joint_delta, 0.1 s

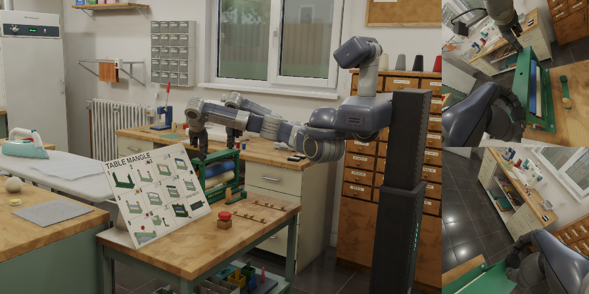R joints -4 81 -38 42 2 -108 75, 675 -145 212, 0 0 -100, 52 -85 0, 25, tips 15 26 124, 24 67 125, 6 66 125, -10 43 56, -22 42 51. L joints -26 91 76 54 -46 -97 -80, 641 107 212, 0 -1 -100, -52 85 0, 25, tips 18 -26 124, 24 -67 125, 6 -66 125, -10 -43 56, -22 -42 50. Torso joints 553. Base. Camera -435 1483 644, 57 -79 -22, -81 -59 3

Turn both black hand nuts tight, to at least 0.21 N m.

R513487498532509510468504t500497500i500503500m500503500r500500500l501499500 L482503512523478523523503t500502500i500497500m500497500r500501500l501500500 T502 B500500500
